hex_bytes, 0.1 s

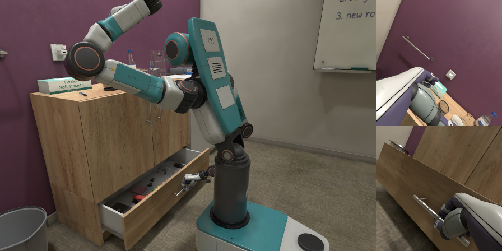R -35 823 1229, -45 88 -13, -89 -43 17, 0, tips 17 47 119, 21 60 122, 6 46 121, -8 28 66, -17 31 57. L -272 -124 1033, -19 28 94, 98 -4 21, 93, tips 15 10 122, 21 -103 119, 4 -105 123, -13 -106 119, -28 -101 98. Camera 993, 0 31 95, 100 1 0

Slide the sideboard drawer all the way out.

86472D7BD8707FB821FF98008008008008008008008008008017FF7F48008008007FF8027FE800800800000800800800800800800800800800800800800800800800
